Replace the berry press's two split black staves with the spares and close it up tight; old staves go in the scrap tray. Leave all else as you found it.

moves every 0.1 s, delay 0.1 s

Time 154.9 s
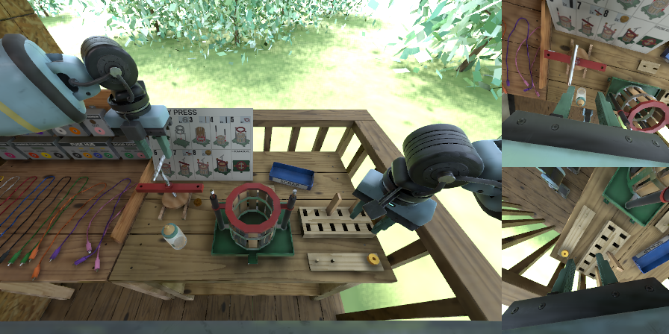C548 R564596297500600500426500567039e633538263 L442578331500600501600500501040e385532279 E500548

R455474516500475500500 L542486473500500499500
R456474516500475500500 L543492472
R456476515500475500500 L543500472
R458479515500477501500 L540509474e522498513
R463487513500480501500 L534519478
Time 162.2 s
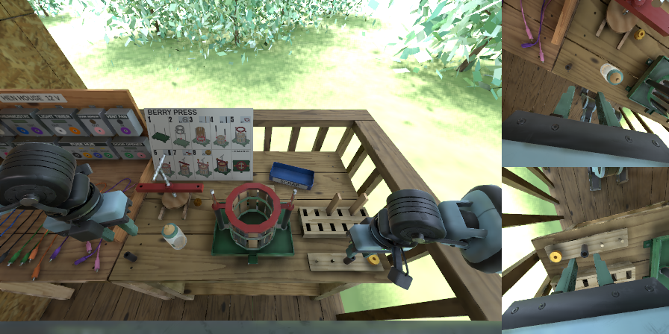C548 R571624287500600500400500500031e637550254 L429600289500600502595499530040e361542248 E500548

R500488500 L549482503499475499500e531494548
R500492500 L552488503500474499500e536494548
R500496500 L552492503500473500500e539495546
R500499501 L552494504500473500500e544494543
R500503500 L551498503500473499500e544496537
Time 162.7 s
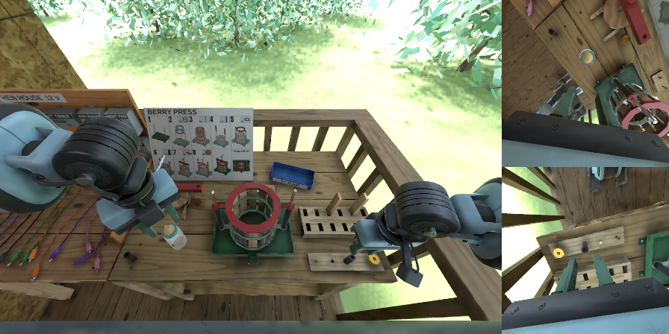C548 R571619287500600500400500500031e638548253 L456592291500600501571499570040e378538273 E500548

L552499502500473499500
L552500502500473499500
L553501503500473499500
L551503503500474500500
L549507503500475500500e550499517
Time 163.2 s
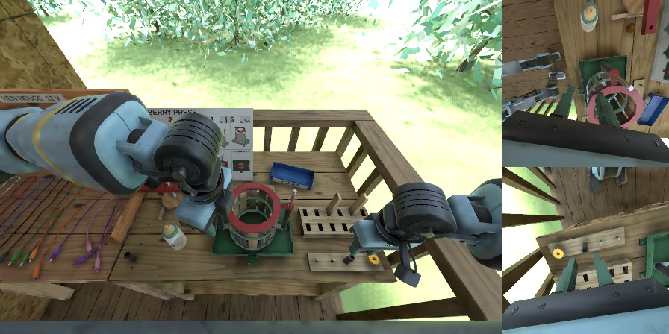C548 R571620287500600500400500500031e638548254 L484592293500600501529499596040e403538291 E500548

L544511503500477499500
L532513502501483499500
L518514501500491499500
L507510500500496500500
hold
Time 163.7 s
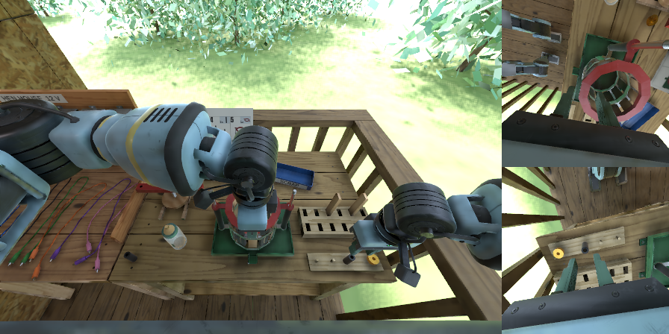C548 R571620287500600500400500500031e638548254 L501598294500600500499500600040e423540297 E500548

hold
hold
hold
L500507500500500499500
L501514500
L501516499
